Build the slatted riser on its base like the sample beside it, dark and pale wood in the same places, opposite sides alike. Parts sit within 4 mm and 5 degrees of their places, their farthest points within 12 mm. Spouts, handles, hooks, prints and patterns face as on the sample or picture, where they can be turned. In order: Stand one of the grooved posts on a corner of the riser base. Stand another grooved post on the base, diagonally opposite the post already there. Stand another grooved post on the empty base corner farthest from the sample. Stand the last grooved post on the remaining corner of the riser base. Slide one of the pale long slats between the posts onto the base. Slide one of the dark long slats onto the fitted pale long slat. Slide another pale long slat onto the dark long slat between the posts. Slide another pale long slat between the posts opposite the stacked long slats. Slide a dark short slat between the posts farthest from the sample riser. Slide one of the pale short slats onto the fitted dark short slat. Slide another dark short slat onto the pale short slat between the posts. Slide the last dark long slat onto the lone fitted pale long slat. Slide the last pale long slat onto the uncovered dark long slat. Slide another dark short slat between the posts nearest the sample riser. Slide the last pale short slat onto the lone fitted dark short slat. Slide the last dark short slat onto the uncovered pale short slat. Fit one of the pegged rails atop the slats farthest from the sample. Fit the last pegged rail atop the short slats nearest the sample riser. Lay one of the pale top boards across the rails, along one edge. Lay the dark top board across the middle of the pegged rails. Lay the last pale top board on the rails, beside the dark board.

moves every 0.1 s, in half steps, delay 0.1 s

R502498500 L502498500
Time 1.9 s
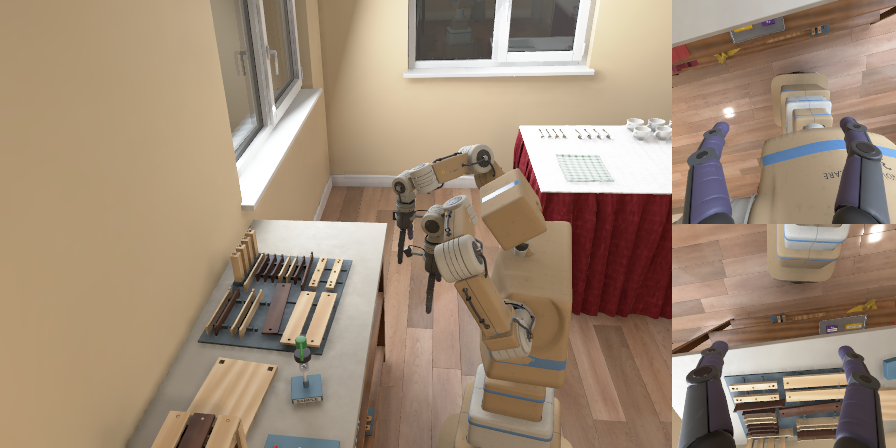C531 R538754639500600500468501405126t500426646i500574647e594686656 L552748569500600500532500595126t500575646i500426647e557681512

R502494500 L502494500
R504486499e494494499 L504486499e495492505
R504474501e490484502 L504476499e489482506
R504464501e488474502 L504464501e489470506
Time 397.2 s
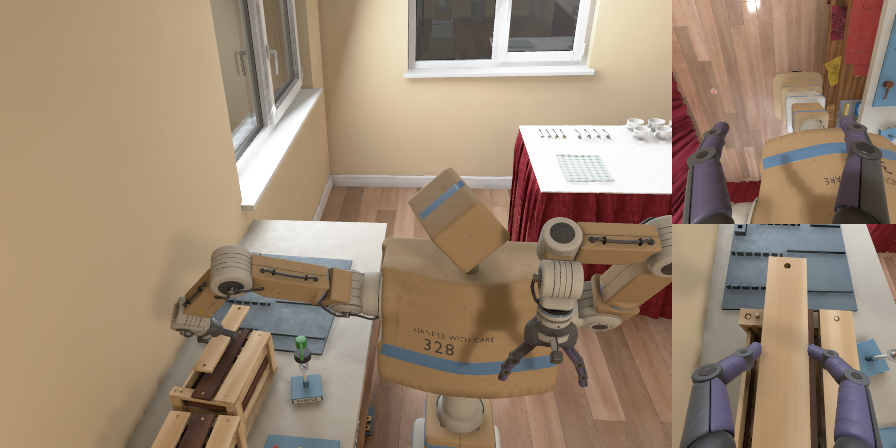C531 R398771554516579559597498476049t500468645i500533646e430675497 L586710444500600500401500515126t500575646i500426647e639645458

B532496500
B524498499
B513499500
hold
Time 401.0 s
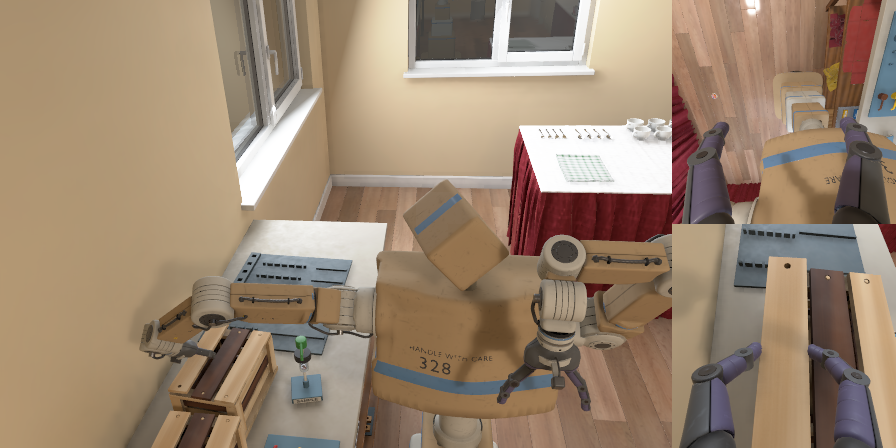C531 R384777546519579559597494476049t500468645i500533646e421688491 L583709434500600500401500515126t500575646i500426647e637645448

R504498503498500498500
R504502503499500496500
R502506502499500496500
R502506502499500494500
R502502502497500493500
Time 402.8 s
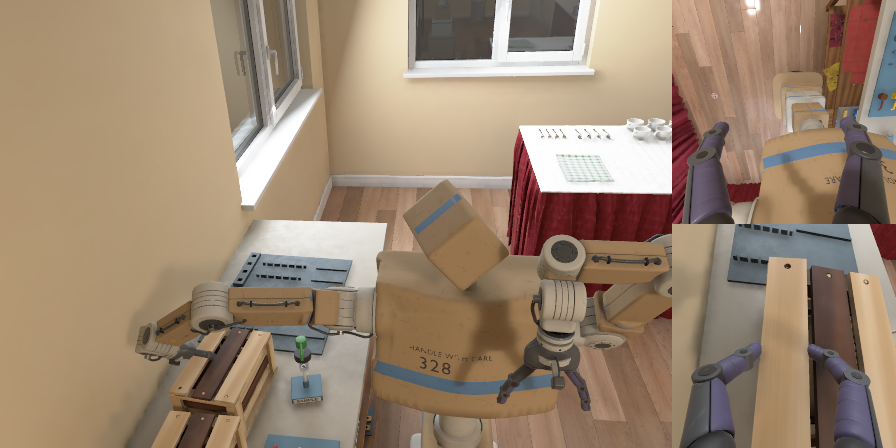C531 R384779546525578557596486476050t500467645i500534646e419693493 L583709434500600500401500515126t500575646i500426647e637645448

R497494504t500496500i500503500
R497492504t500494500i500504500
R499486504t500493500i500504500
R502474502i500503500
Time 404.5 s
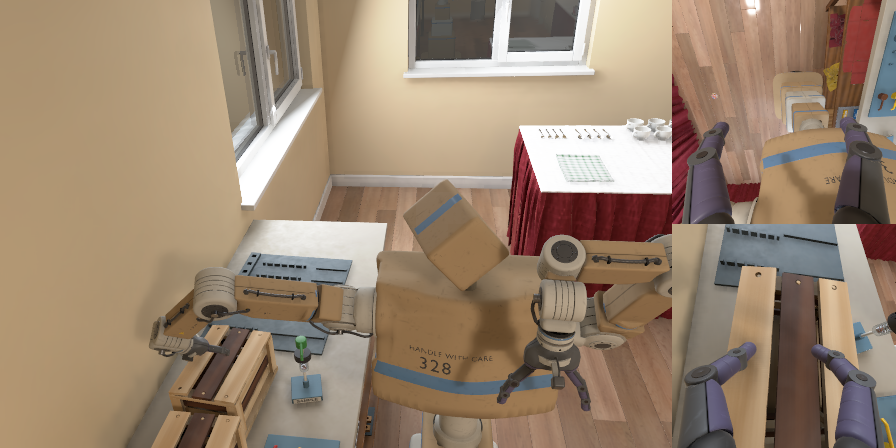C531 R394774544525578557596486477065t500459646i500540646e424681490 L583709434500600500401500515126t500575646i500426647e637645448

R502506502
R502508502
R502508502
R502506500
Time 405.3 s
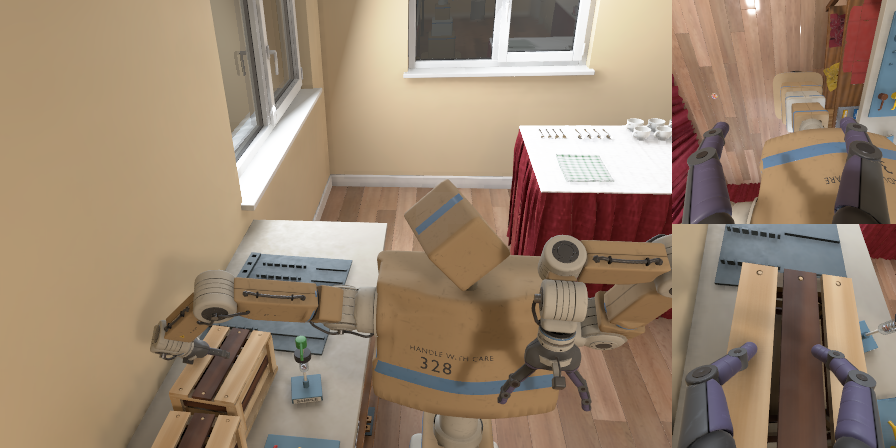C531 R394776544524578558596488476064t500460646i500540646e423683490 L583710434500600500401500515126t500575646i500426647e636645448

R502498502498500498500
Rt500497501
hold
hold
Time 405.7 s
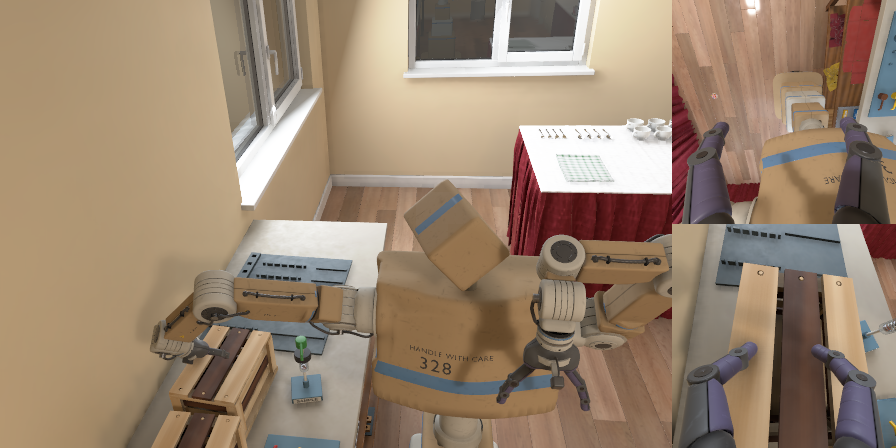C531 R393776544524578558596488476063t500461646i500540646e423683490 L583709434500600500401500515126t500575646i500426647e636645448

Rt500496500
hold
R504486503496500497500
R503464505
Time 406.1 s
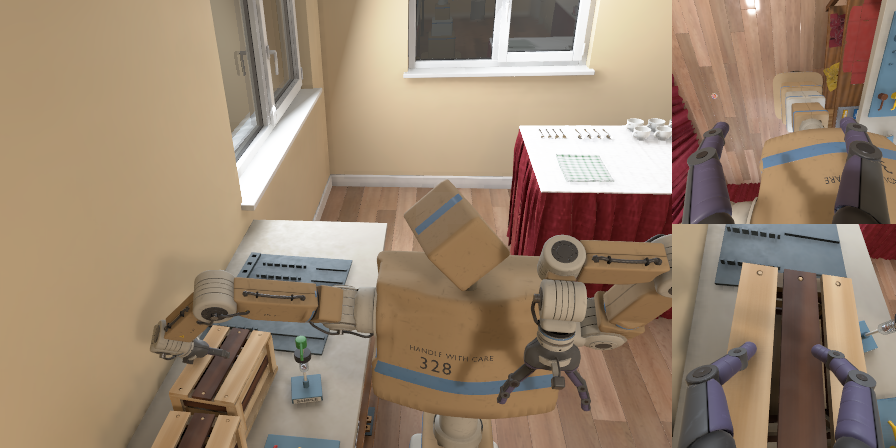C531 R394776544524578558596488476065t500459646i500540646e423683490 L583709434500600500401500515126t500575646i500426647e636645448

R507450528490506508500t500500501
R517452569477518522500t500502500
R525464603465528532500
R529480622458534537500
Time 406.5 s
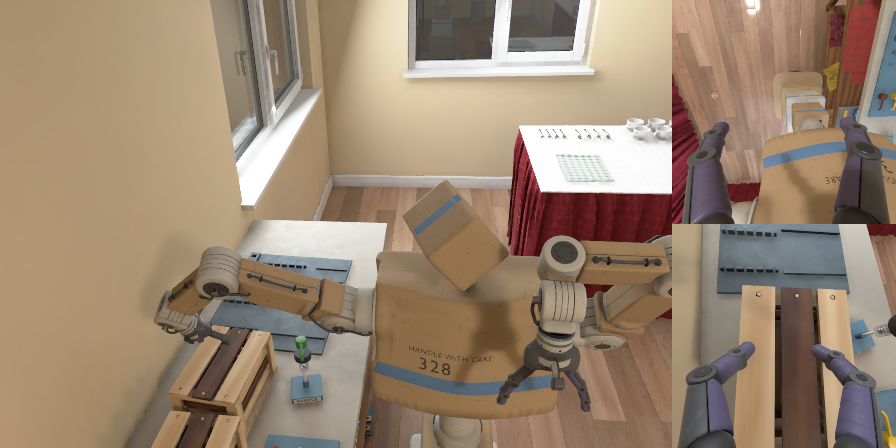C531 R396767556519589542594496467065t500459646i500540646e428668505 L583709434500600501401500515126t500575646i500426647e637645448

R531492626454538536500
R532504628453540532500
R533512623454538528500
R530522597464530519500
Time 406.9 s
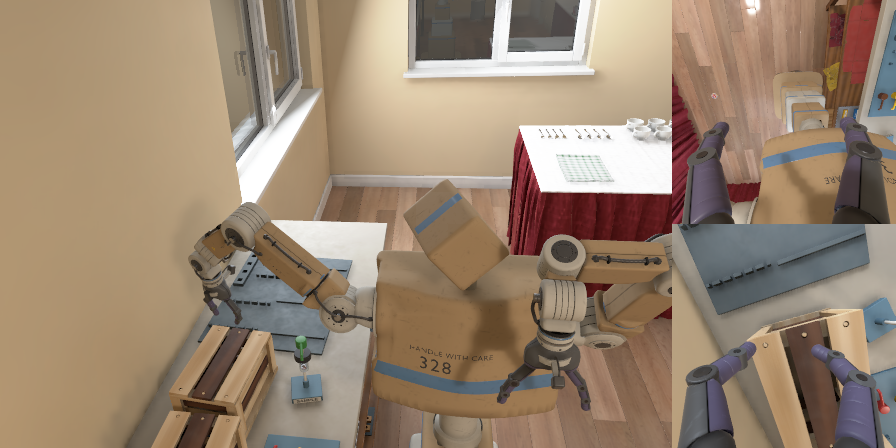C531 R401768581503600506582501442065t500459646i500540646e440667541 L583709434500600501401500515126t500575646i500426647e636645448

R525528570473522513500
R513528537486512508500
R506522513
R502514500
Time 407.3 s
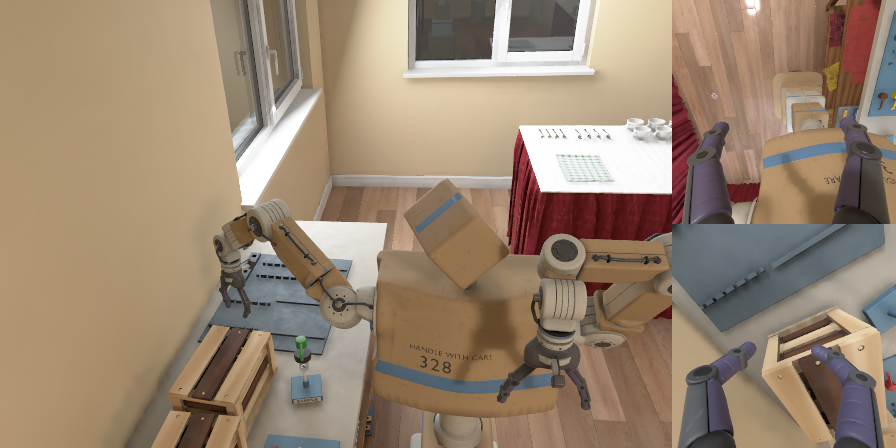C531 R404774590497600493575498434065t500459646i500540646e446676555 L583709435500600500401500515126t500575646i500426647e636645448

R503508496
R502504498
hold
R502498500
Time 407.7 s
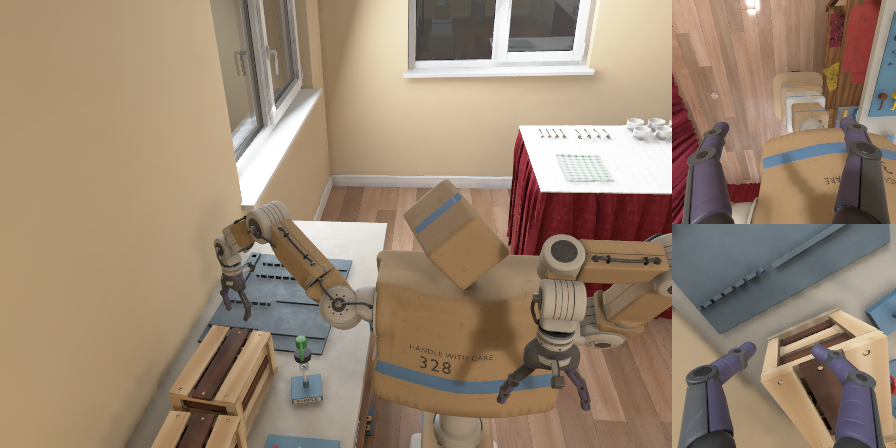C531 R404776590497600493575498434065t500459646i500540646e445676555 L583709434500600500401500515126t500575646i500426647e636645448

hold
hold
R508488510t500494500i500506500
R517480520t500482500i500518500
R526470534
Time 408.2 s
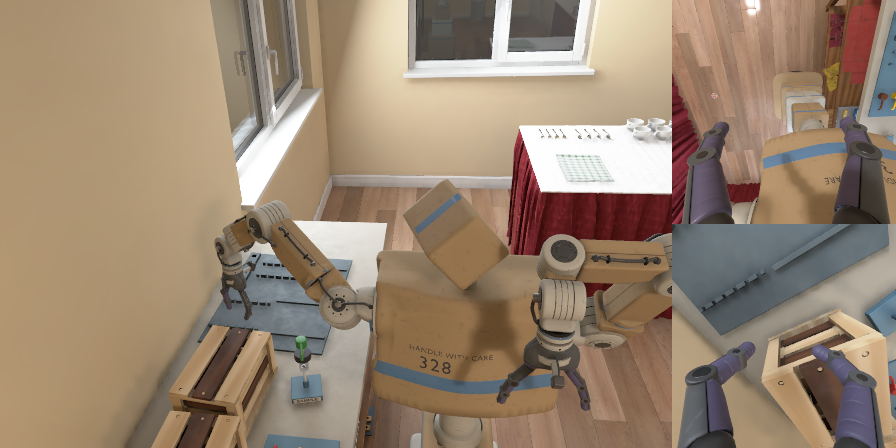C531 R405774592497600494575498434078t500452646i500546647e446676556 L583709434500600500401500515126t500575646i500426647e636645448

R533462541
R536458546
R536460546
R529466538
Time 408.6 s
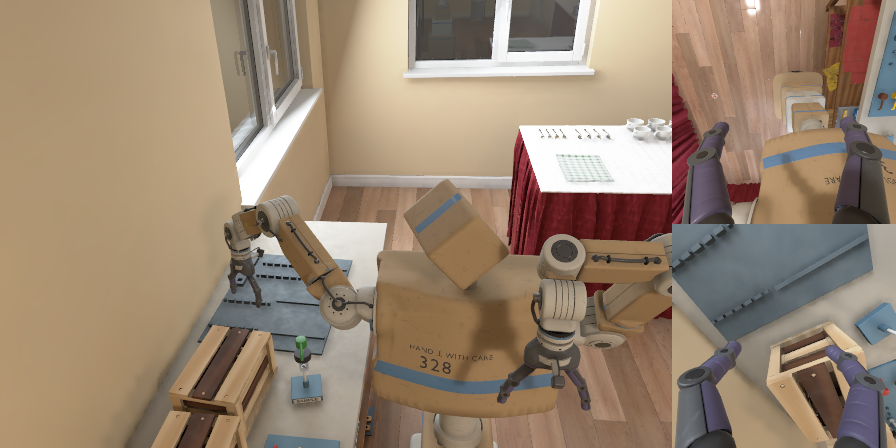C531 R412766601496600493575498434100t500441646i500558646e452674559 L583709435500600500401500515126t500575646i500426647e636645448

R523472529
R515480519
R510486512500500498500
hold
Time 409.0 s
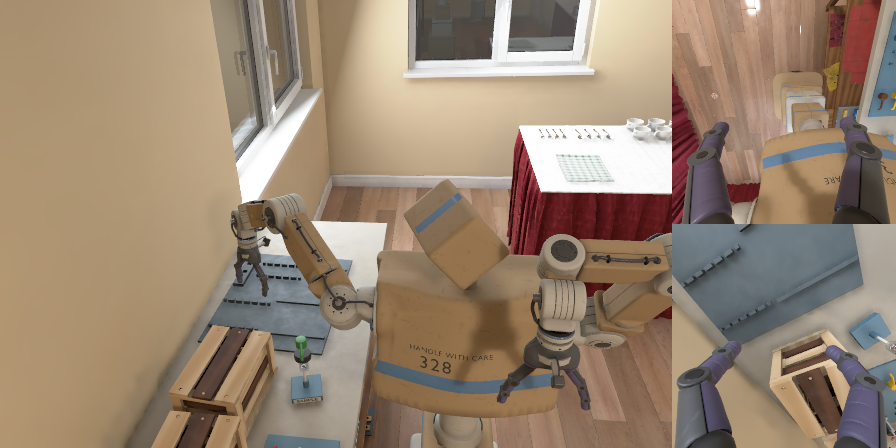C531 R415762606497600493575498434100t500441646i500558646e455674561 L583709435500600500401500515126t500575646i500426647e636645448

hold
hold
hold
hold
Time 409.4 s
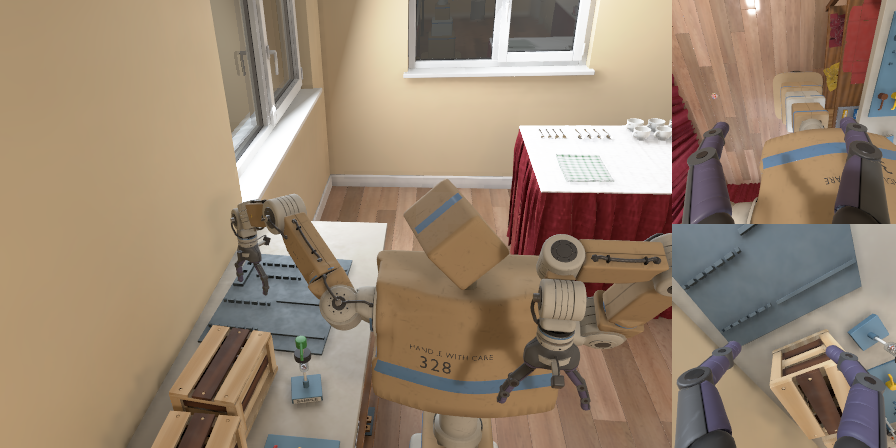C531 R415762606497600493575498434100t500441646i500558646e455674561 L583709435500600500401500515126t500575646i500426647e636645448

R502496500
hold
hold
hold
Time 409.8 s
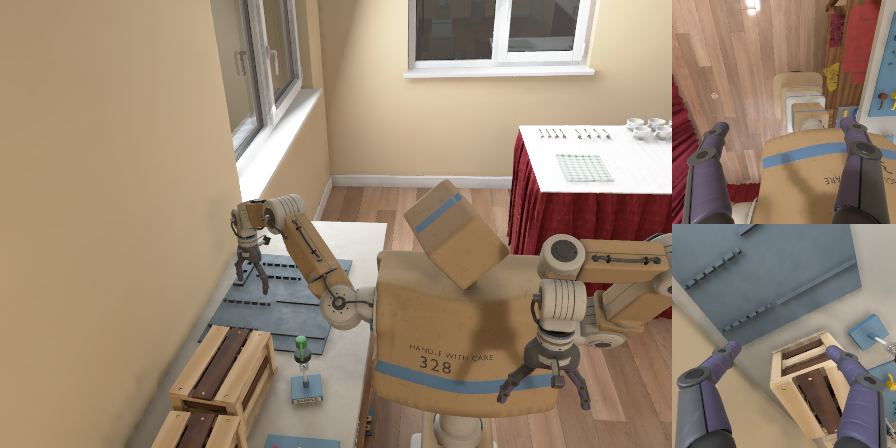C531 R415762606497600493575498434100t500441646i500558646e455674561 L583709435500600500401500515126t500575646i500426647e636645448

done
